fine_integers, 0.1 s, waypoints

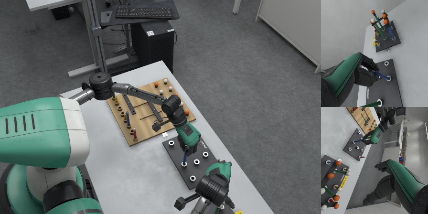R 540 -309 329, 46 -27 -84, 31 94 -13, 96, tips 15 -12 123, 21 106 124, 4 106 125, -13 107 122, -28 104 102. L 566 -48 137, 0 0 -100, -34 94 0, 1, tips 15 -38 124, 24 -58 125, 6 -50 125, -10 -43 56, -21 -39 53. Base. Camera 180 -571 1211, 29 56 -78, 89 -45 1
54027,-30916,32859,3649,25774,-2910,9600,1496,-1203,12307,2111,10564,12424,395,10632,12533,-1254,10668,12163,-2815,10436,10223,56630,-4772,13668,5353,-30948,2,114,1485,-3802,12384,2390,-5847,12547,637,-4986,12453,-971,-4257,5635,-2094,-3935,5285,0,0,0

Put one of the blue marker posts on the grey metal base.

53993,-30855,32810,3733,25818,-2999,9600,1492,-1200,12307,2113,10562,12425,393,10631,12533,-1256,10666,12164,-2816,10434,10224,56735,-4504,13415,5321,-30761,539,4,1618,-4307,12155,2258,-5241,12336,658,-5102,12512,-994,-4297,5573,-2039,-3936,5328,15,-2,-6
